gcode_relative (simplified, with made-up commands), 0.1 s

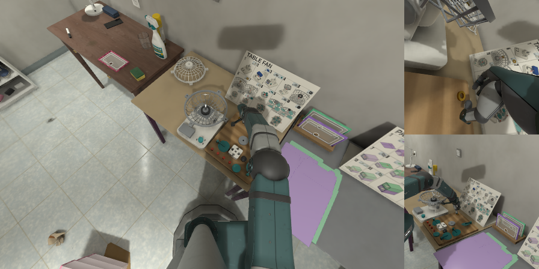R 179 743 44, 22 3 -97, -13 99 0, 19, tips 17 23 106, 17 71 107, 6 43 74. Base. Head 90 65. Camera -60 234 884, 0 42 -91, 100 0 0

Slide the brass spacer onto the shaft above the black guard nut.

G91 G1 X-0.5 Y0.6 Z-5.8 A0.0 B0.0 C0.0 S19.6
